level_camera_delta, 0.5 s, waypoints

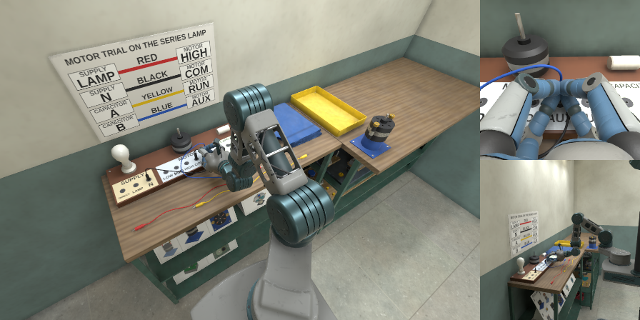R -140 684 669, -52 28 80, 69 69 21, 2, tips 0 -8 155, 8 0 155, 0 13 157, -12 0 157. Base. Camera 749, 0 74 67, 100 0 0

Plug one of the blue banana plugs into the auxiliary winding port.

R501507500500500500498t500513492i481500488m500477486r523500486 B500500500
